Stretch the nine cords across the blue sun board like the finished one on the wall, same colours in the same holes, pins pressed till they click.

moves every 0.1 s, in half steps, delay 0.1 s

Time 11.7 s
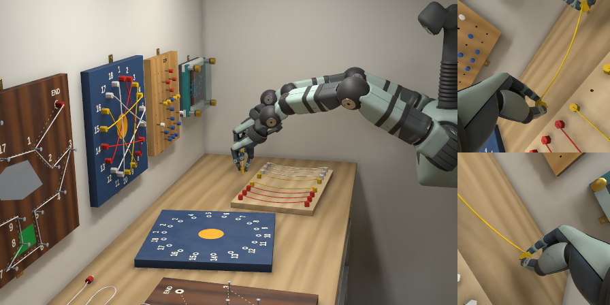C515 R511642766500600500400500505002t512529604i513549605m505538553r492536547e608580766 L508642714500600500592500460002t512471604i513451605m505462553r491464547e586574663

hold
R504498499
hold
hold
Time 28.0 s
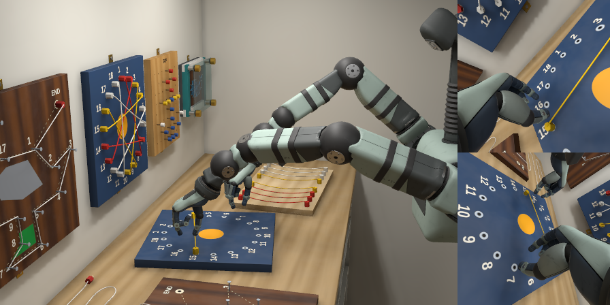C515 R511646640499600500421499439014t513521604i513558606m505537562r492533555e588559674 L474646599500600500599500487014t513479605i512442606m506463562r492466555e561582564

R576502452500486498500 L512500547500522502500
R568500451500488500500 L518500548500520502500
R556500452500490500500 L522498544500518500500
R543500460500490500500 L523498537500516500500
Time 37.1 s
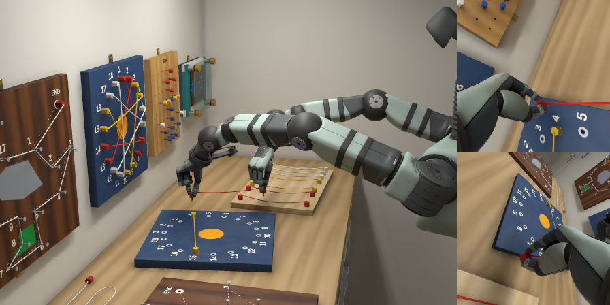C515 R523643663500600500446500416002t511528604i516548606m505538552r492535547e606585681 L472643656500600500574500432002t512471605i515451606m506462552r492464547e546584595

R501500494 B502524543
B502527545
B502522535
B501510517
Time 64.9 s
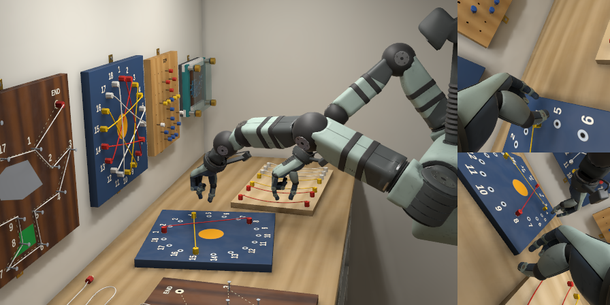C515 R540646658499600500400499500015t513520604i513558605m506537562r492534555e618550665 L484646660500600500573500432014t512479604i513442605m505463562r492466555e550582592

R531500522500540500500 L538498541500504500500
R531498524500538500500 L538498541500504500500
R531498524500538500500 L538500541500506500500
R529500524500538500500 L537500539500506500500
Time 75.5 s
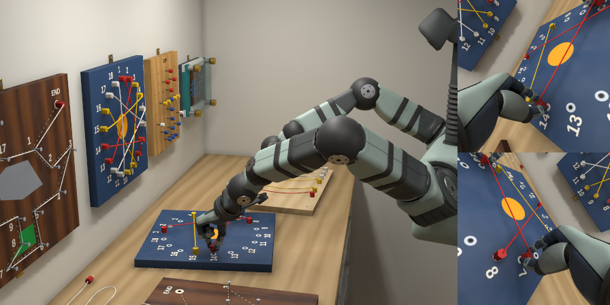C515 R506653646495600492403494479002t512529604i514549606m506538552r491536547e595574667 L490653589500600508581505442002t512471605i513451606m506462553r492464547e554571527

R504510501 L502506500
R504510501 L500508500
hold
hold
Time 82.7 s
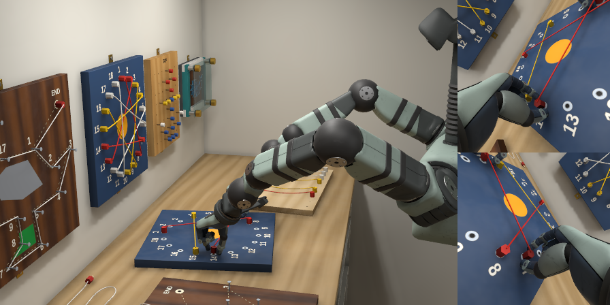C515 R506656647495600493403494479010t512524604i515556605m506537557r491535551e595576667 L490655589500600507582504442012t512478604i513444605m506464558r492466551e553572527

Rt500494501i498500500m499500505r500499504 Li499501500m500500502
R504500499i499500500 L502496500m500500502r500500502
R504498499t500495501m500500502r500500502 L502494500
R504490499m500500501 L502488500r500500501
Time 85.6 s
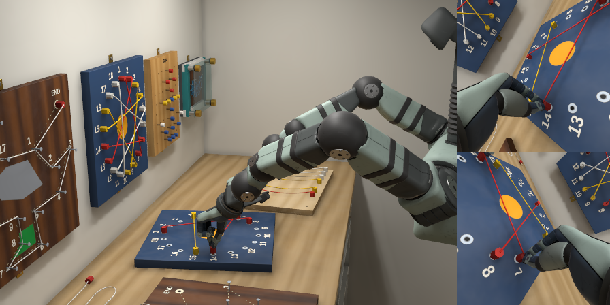C515 R506653647494600499402494483000t512534605i514543605m505537559r492534553e595573662 L490652589495600504584506446000t512464605i514456605m506464560r492466552e554569529

R502522500500532498500 L502526500498468498500
R504524501500536498500 L502524500498464498500
R502522502500538498500e491510481 L502524498499462496500
R502522500500532498500e490514487 L502522498499466496500
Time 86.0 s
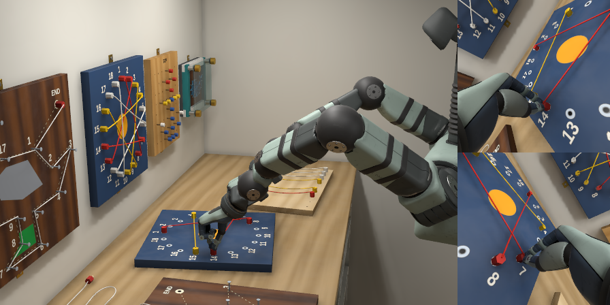C515 R506653647494600501400493507000t511535604i514543606m505537559r492534553e594573658 L490652589494600502595506468000t510465605i514456606m506464560r492466552e553567536

R502522502500524498500e491514493 L500522498497476496500
R502522502499516496500e491514495 L502522498498484498500
hold
R500522500
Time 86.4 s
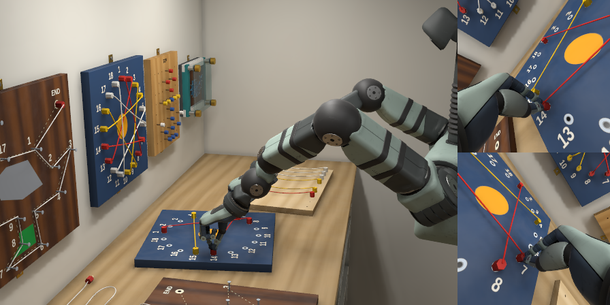C515 R506653647494600501402494519000t511535604i514543605m505537559r492534553e594574657 L490652589494600502598506480000t509465605i514456606m506464560r492466552e552565540

hold
hold
R502516500 L500518498499500496500
R502510500499500496500 L500510498499500494500
R500494500499500494500 L502496500499500494500
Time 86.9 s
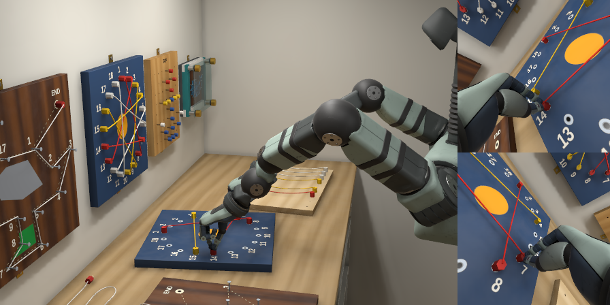C515 R506653647495600501402495520000t511535604i514543605m505537559r492534553e594574657 L490652589495600502598505480000t509465605i514456606m506464560r492466552e553565539

R501478504499500494500 L504480501497500494500
R502464512499498496500t502499500i500501500m500500501 L513468510497506494500t503501500i500501500r500500501e510488497
R505460526500496498500t502492500i499509501m500500502r500500502 L529462522499512496500t502508500i499491501m500500502r500500502
R505474542500494498500t501488500i498515500m500500503r500500503 L545474536500522498500t502513499i499486500m500500503r500500503
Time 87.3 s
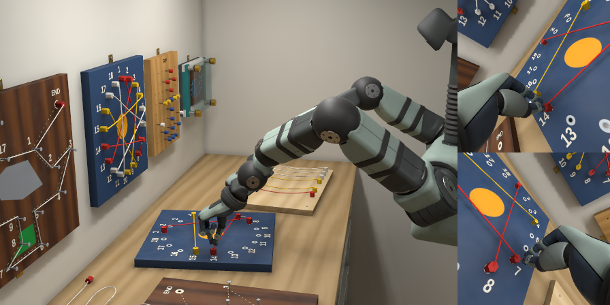C515 R505648649499600501402499518000t512532605i514544606m505537560r492534553e596571658 L492648591500600500597500476000t512467605i514455606m506464560r492466553e555563539

R501488554500492498500t501489500i499514500 L555488551500530500500t501512500i499487500
R496496563500492498500 L563496562500534500500
R497500567500490500500 L567498568500538500500t500504500
R498500565498490500500 L570498572500538500500
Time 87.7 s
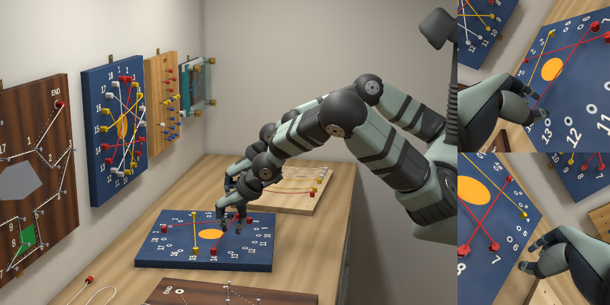C515 R505646662500600501401500512013t513521605i513558606m505537562r492534556e597572665 L504646603500600500588500453013t513479605i513443606m506464562r492466555e557560540

R500498563498490500500t500499500 L572498573500538500500
R502498560500490502500 L571500577500538500500
R502500558500488502500 L569500578500540500500
R501500556500488500500 L567500582500540500500e491502541
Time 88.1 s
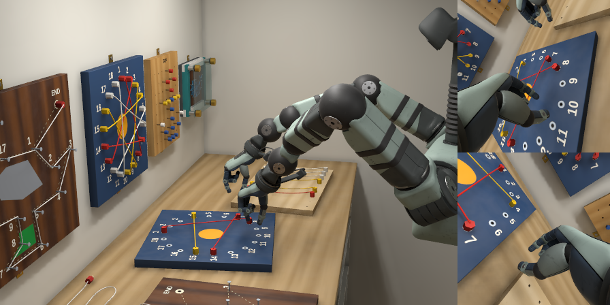C515 R504646675499600500400499504014t513521605i513558606m505537562r492534556e598574673 L518646619500600500572500430014t513479605i513442606m506464562r492466555e557558547

R503498554500490500500 L565500582500538500500e490504548
R505498552500490500500 L563498584500538500500
R506498550500490500500 L564498586500540500500
R508498547500490500500 L562500589500540500500
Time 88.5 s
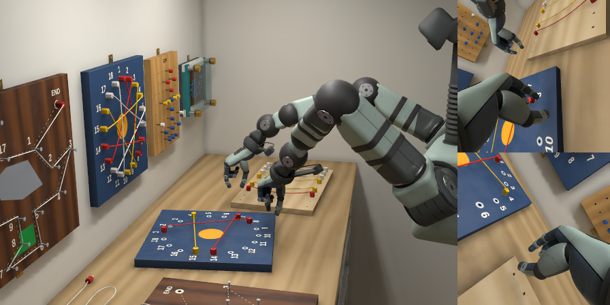C515 R505646686500600500400500497014t513521605i513558606m505537562r492534556e599577679 L532646637500600500549500413014t513479605i513442606m506464562r492466555e557558558

R510500545500490500500 L558500591502538500500
R512498545500490500500 L556498591502538500500
R512498543500490500500 L556498591500538500500
R513498541500488500500 L555498594500538500500
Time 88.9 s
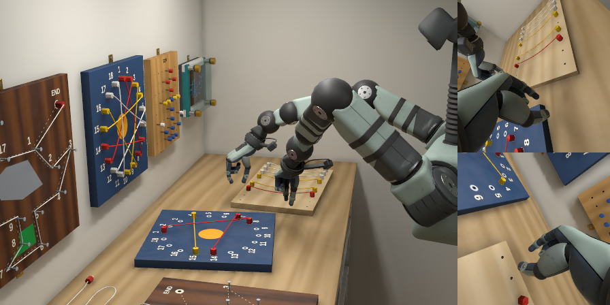C515 R507646695500600500401500489014t513521605i513558606m505537562r492534556e600579684 L543646656500600500523500403014t513479605i513442606m506464562r492466555e557560572

R517498540500488502500 L553500594500538500500
R519498540500490502500 L549500594502540500500
R521500538500490500500 L547498595502540500500
R521500536500490500500 L544498593502536500500
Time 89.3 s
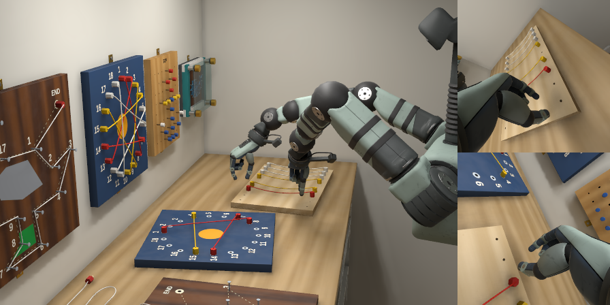C515 R510646703499600500402499482014t513521605i513558606m505537562r492534556e602581688 L553646674500600500498500400014t513479605i513442606m506464562r492466555e559564584

R522500531500490500500 L539500586500534500500
R519496526502492500500 L531500571500530500500
R516498518502494500500 L523498553502522500500
R509496509 L514498530502512500500
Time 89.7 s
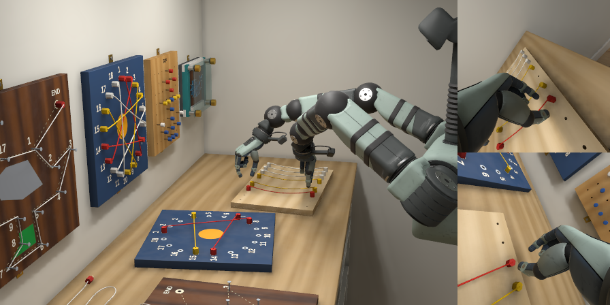C515 R514646710499600501403499475014t513521605i513558606m505537562r492534556e604582693 L561646693500600500473500404014t513479605i513442606m506464562r492466555e564573602

R506498501 L506498511502506500500
R504498497 L502498502
L502498498500500500500
hold
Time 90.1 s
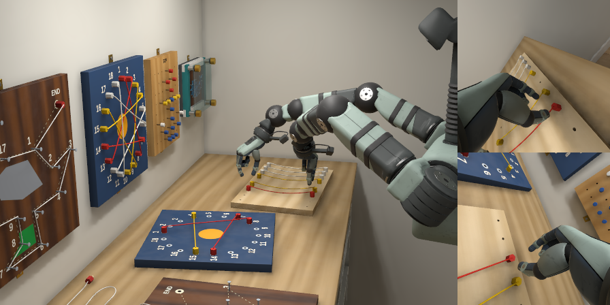C515 R514646711499600501403499475014t513521605i513558606m505537562r492534556e605582694 L562646695500600500470500405014t513479605i513442606m506464562r492466555e565575604

hold
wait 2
R501498494 L499500494
R501498492 L497500492
hold
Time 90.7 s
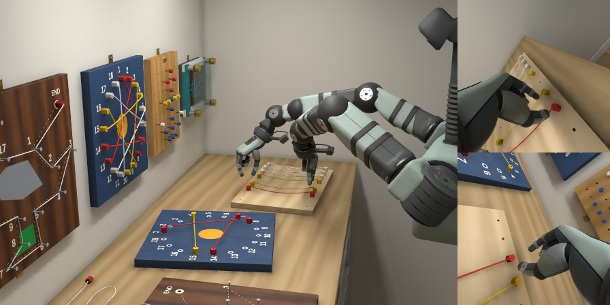C515 R514646711499600501403499475014t513521605i513558606m505537562r492534556e605582693 L561646694500600500470500404014t513479605i513442606m506464562r492466555e564575604

hold
hold
hold
B498500500
B495501500
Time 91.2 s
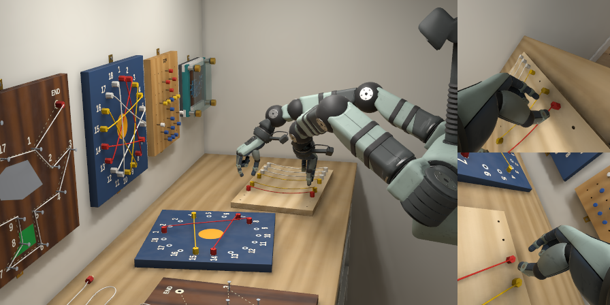C515 R514646710499600501403499475014t513521605i513558606m505537562r492534556e605582693 L561646694500600500470500404014t513479605i513442606m506464562r492466555e564575603

B494501500
R503496496500500500500
hold
hold
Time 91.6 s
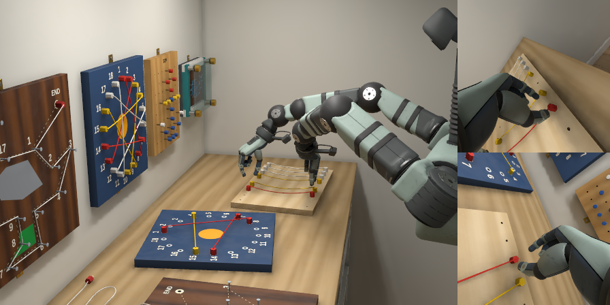C515 R516646709499600500403499475014t513521605i513558606m505537562r492534556e606582692 L563646693500600500470500404014t513479605i513442606m506464562r492466555e566575603

hold
hold
hold
hold
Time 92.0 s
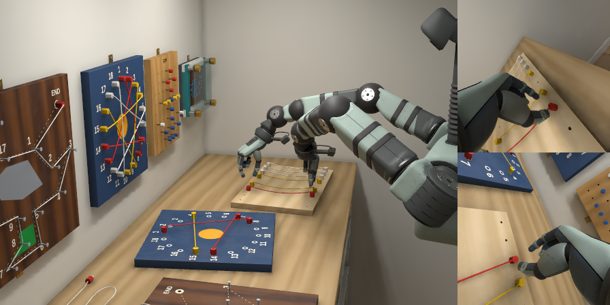C515 R515646709499600500403500475014t513521605i513558606m505537562r492534556e606582692 L563646693500600500470500405014t513479605i513442606m506464562r492466555e566575603

hold
hold
R499502496 L500502498
R499506496500502500500 L502506500500502500500
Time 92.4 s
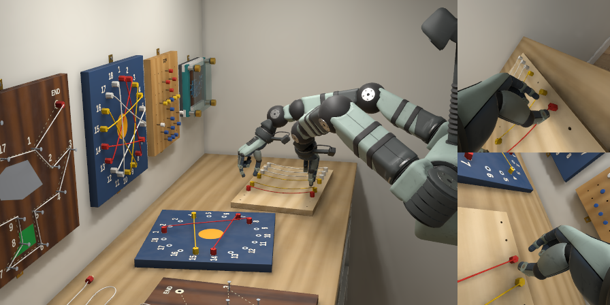C515 R515646709499600500403500475014t513521605i513558606m505537562r492534556e606582692 L562646693500600500470500404014t513479605i513442606m506464562r492466555e566575603

R497516496 L502516500
R497526496500502500500t500503500i500498500 L500524500500502500500t500497500i500503500
R497534496t500506500i500494500 L500530500t500494500i500506500
R500536498 L500530500i500507500
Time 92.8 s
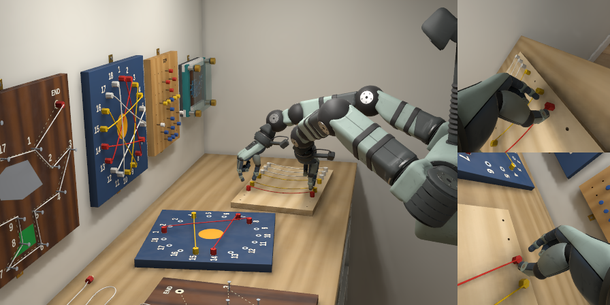C515 R515652709500600500403500476011t513523605i513556606m505537562r492534556e605585692 L562651694500600500469500405010t513477605i513445606m506464562r492466555e565578604

R502530498t500505500i500494500 L502526498t500495500i500507500
R504520497t500505500i501494500 L501518496t500495500i501507500
R502508498t500505500i501494500 L501510496t500495500i501507500
R502502498t500501500i500496500 Lt500497499i501505498
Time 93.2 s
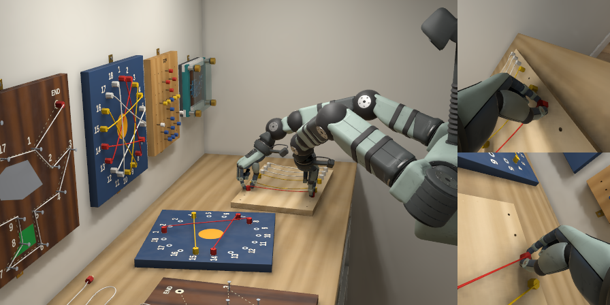C515 R515657709500600500403500476004t513527605i513551606m505537562r492534556e604587693 L563656694500600500469500405004t513473605i513450607m506464562r492466555e565580605

R501500496t500507498i501492498r500500499 Lt501492497i502510496m500500498r500500499
Rt501514496i502487496m500500497r500500497 Lt501487495i502514494m500500497r500500497
Rt501517495i502484494
Lm500500497
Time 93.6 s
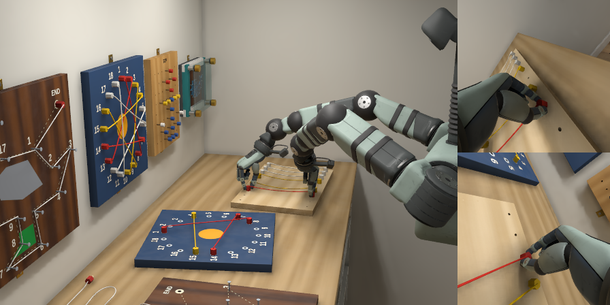C515 R515657709499600500403500476002t513528605i513549606m505537560r492534553e604588693 L562656694500600500469500405002t513472604i513452606m506464560r492466553e564580605

Rm500500497r500500498 Lm500500497r500500498
R502500498i503484494r500500498 Lt502488496r500500498
Rm500500497r500500498 Lm500500497r500500498
hold
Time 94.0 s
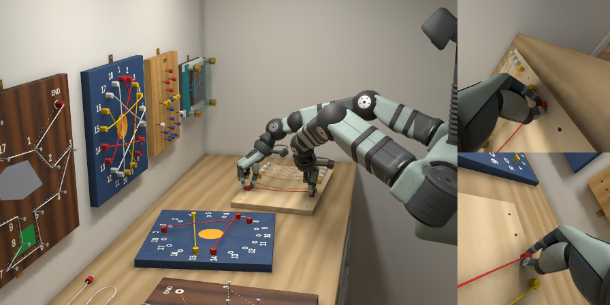C515 R515657709499600500403499476002t512528605i513549606m505537557r492534551e604588693 L563656694500600500469500405002t513472604i513452606m506464557r492466551e564580605

Rm500500498r500500498 Lm500500497r500500498
hold
Rm500500498r500500498
Lm500499499r500499498
Rm500500498r500501498
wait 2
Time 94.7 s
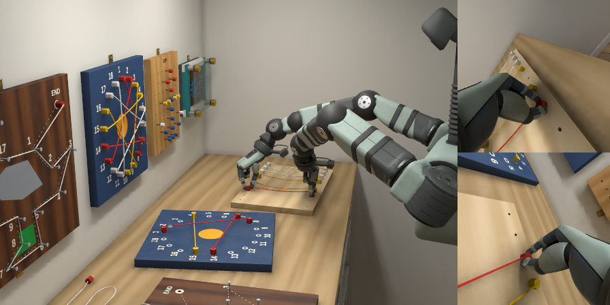C515 R515657709499600500403500476002t512528605i514549606m505537554r492535548e604588693 L562656694500600500469500405003t513472604i513452606m506463554r492465547e564580605

Lm500500499r500499500
Rm500501499r500501500
hold
hold
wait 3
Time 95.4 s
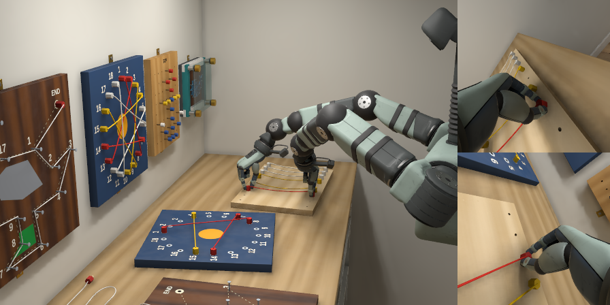C515 R515657709499600500403500476003t512528605i514549606m505538553r492536547e604588693 L562656694500600500469500405003t513472604i513452606m506463553r492464547e564580605

hold
hold
hold
hold
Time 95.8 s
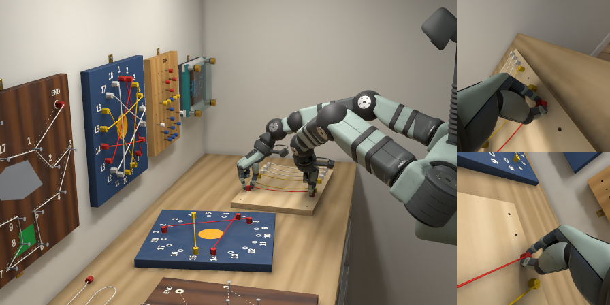C515 R515657709499600500403500476003t512528605i514549606m505538553r492536547e604588693 L563656694500600500469500405003t513472604i513452606m506463553r492464547e564580605

hold
hold
hold
hold
hold
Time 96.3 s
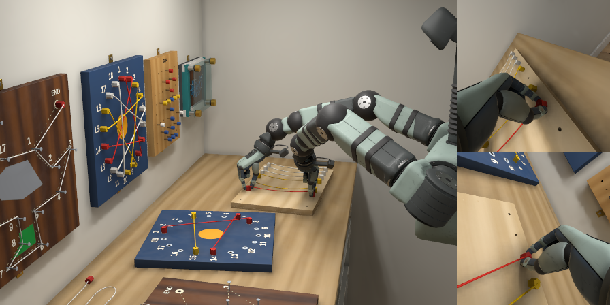C515 R515657709499600500403500476003t512528605i514549606m505538553r492536547e604588693 L562656694500600500469500405003t513472604i513452606m506463553r492464547e564580605

hold
hold
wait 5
R501494496 L502494498
R501488496 L502486498
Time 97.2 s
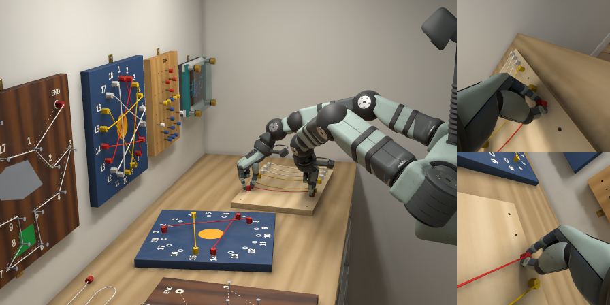C515 R515657709500600500403500476003t512528605i514549606m505538553r492536547e604588693 L563656694500600500469500405003t513472604i513452606m506463553r492464547e564580605

R502472498 L501474496
R502458498 L499462494
R503448504500504500500 L497454494
R502448512500510500500 L495452493
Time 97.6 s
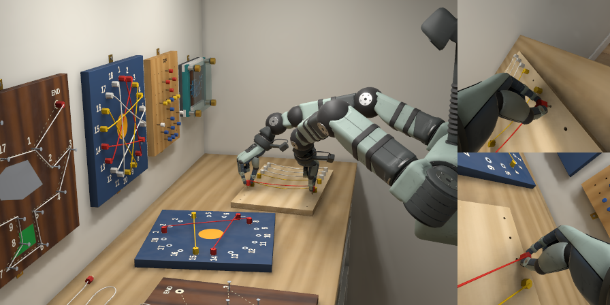C515 R515649710500600500403500477003t512528605i514549606m505538553r492536547e605584692 L562649694500600500469500405003t513472604i513452606m506463553r492464547e565576604

R500456528500520500500 L486460488500502500500
R501470540500526500500 L478472483
R504484550500532500500 L467486480502502500500
R509492557500536500500 L461494481502502500500
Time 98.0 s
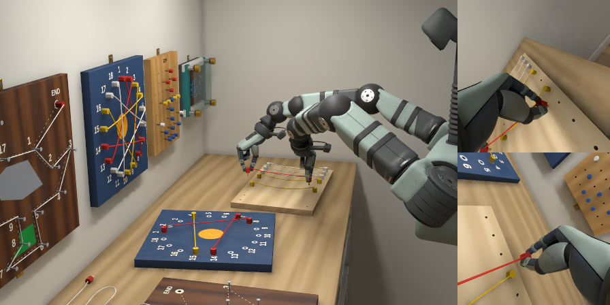C515 R515643718500600500400500495003t512528605i514549606m505538553r492536547e605583692 L558643691500600500468500405003t513472604i513452606m506463553r492464547e564574600

R513496557502538500500 L455498482500504500500
R519498554502538500500 L449498482
R525498549500538500500 L444498487500502500500
R528498547500538500500 L442498491
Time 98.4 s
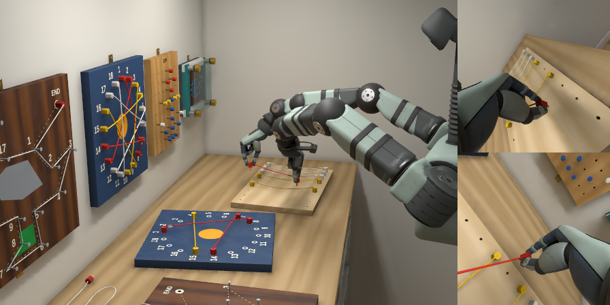C515 R518643730500600500403500522003t512529605i514549606m505538553r492536547e607582693 L547643688500600500466500406003t513472604i513452606m506463553r492464547e561577599

R527498537502534500500 L447500495500502500500
R526498527502526500500 L455500496
R518496518500518500500 L469498498
R513498508500510500500 L482498498
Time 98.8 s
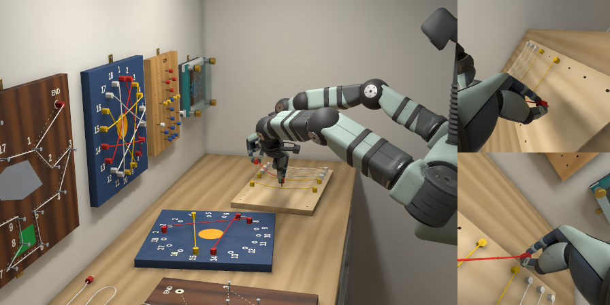C515 R523643737500600500409500541003t512529605i514549606m505538553r492536547e609579694 L537643688500600500465500406003t513472604i513452606m506463553r492464547e559582601

hold
R504498497500502500500 L499498496
hold
hold
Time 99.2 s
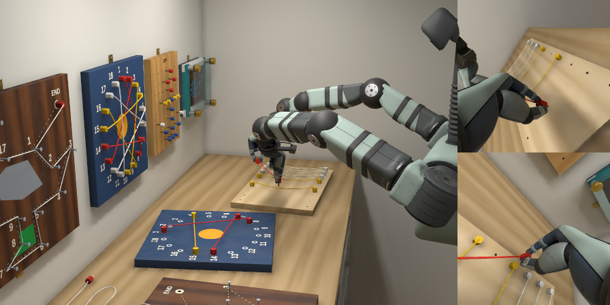C515 R524643738500600500410500544003t512529605i514549606m505538553r492536547e609579694 L536643688500600500465500406003t513472604i513452606m506463553r492464547e559583601

hold
B500501502
B500504512
B499509529
B499514547
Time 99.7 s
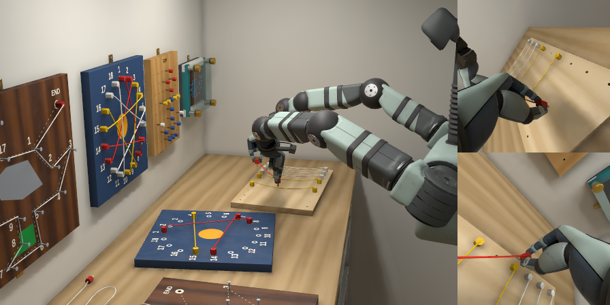C515 R520643735500600500409500541003t512529605i514549606m505538553r492536547e605579691 L534643685500600500467500406003t513472604i513452606m506463553r492464547e558583596

B498518558
B498520563
B498519559
B498515549
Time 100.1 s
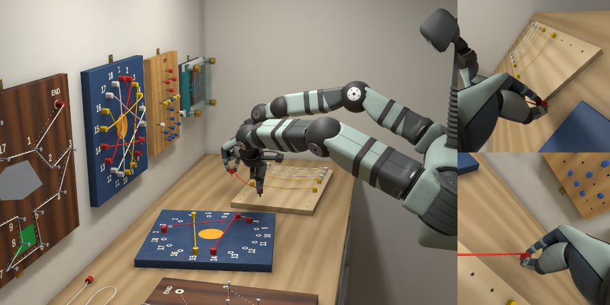C515 R495643702500600500403500525003t512529605i514549606m505538553r492536547e586579674 L517643656500600500484500401003t513472604i513452606m506463553r492464547e556583572

B499510532
B500505516
B501504513
B501507527
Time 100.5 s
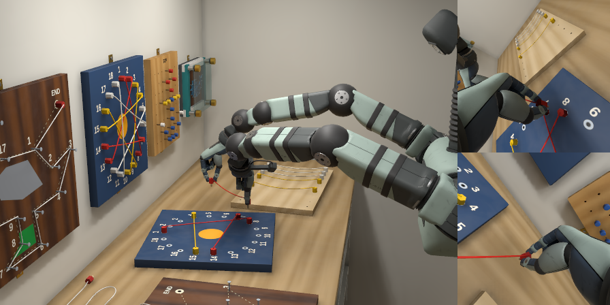C515 R486642685500600500402500517003t512529605i514549606m505538553r492536547e579579666 L511642641500600500492500400003t513472604i513452606m506463553r492464547e557583563

B502513545
B503518558
B504520563
B503519560
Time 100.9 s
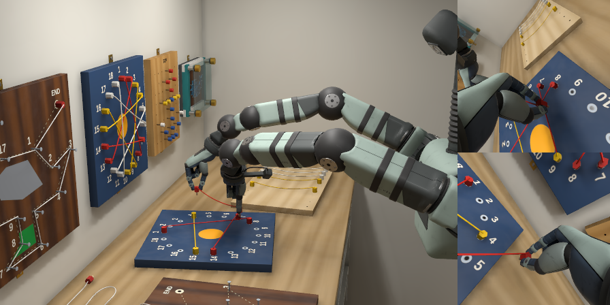C515 R471643657500600500400500504002t512529605i514549606m505538553r492536547e565579648 L502643617500600500506500400003t513472604i513452606m506463553r492464547e558583543

B502515549
B502510533
B501504515
hold
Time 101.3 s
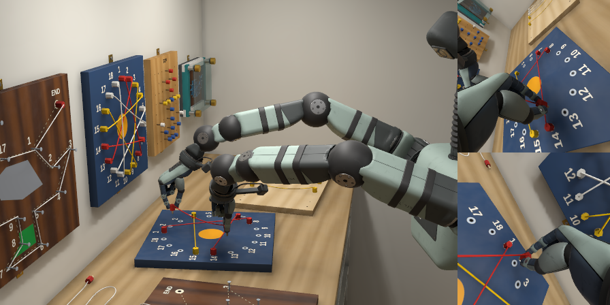C515 R461642628500600500400500491002t512529605i514549606m505538553r492536547e557579635 L497642592500600500518500402003t513472604i513452606m506463553r492464547e561583530

hold
hold
hold
hold
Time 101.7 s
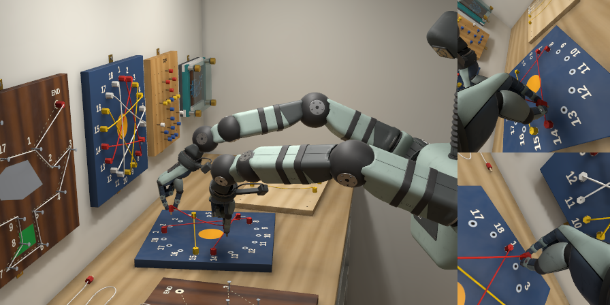C515 R461643630500600500400500491002t512529605i514549606m505538553r492536547e557579636 L497643593500600500518500402003t513472604i513452606m506463553r492464547e561583530

hold
hold
hold
hold
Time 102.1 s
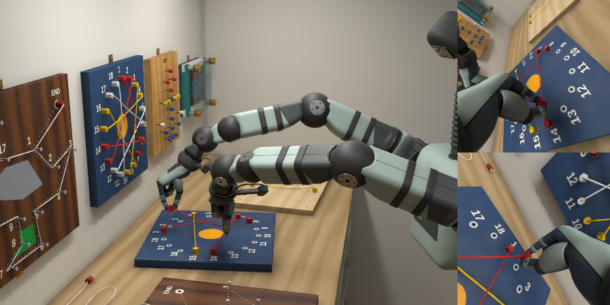C515 R461643629500600500400500491002t512529605i514549606m505538553r492536547e557579636 L497643593500600500518500402003t513472604i513452606m506463553r492464547e561583530

hold
hold
hold
hold
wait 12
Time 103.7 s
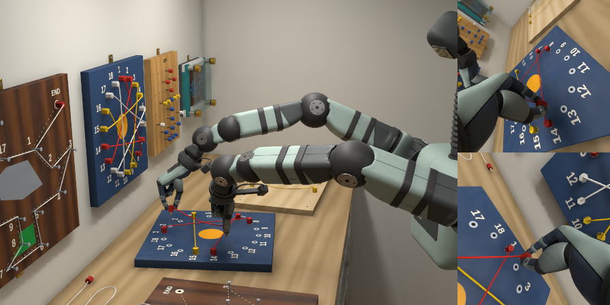C515 R461643629500600500400500491002t512529605i514549606m505538553r492536547e557579636 L497643593500600500518500402003t513472604i513452606m506463553r492464547e561583530

hold
hold
hold
hold
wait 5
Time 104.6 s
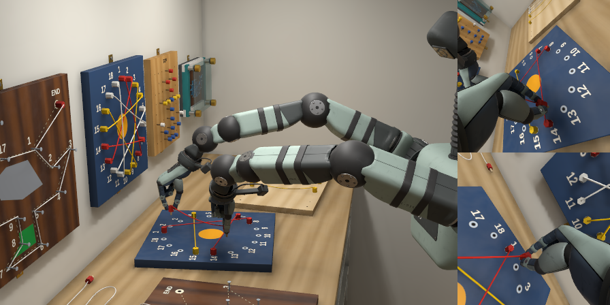C515 R461643629500600500400500491002t512529605i514549606m505538553r492536547e557579636 L497643593500600500518500402003t513472604i513452606m506463553r492464547e561583530

hold
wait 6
R502498502 L505498495502500502500
R503498508498502500500 L509500493506502503500
R502502516 L515504490511504507500
